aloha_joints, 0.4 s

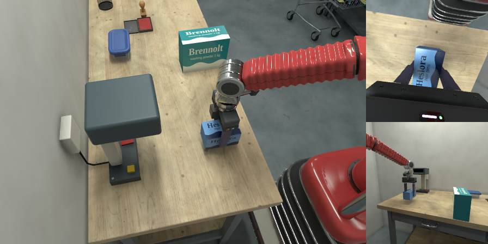R joints -67 23 91 0 66 -23, 249 528 71, 0 0 -100, -100 0 0, 71. Camera -204 751 837, 56 -12 -82, -20 -98 0
[-1.164, 0.400, 1.588, -0.005, 1.155, -0.401, 0.56]

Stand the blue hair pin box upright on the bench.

[-1.192, 0.522, 1.447, -0.001, 1.168, -0.384, 0.54]
